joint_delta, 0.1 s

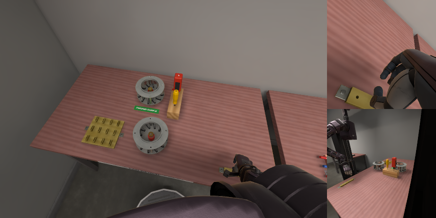R joints -45 49 -10 108 -19 -44 96, 204 -371 75, -1 1 -100, 81 -59 -1, 7, tips 14 25 91, 15 54 92, 5 36 62, -8 34 56, -18 33 50. Torso joints 909. Base. Head -14 56. Camera 117 -20 798, 54 -13 -83, -23 -97 0

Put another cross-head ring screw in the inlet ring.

R504456514413455556537501t500500500i500500500m500500500r500500500l500500500 B500500500
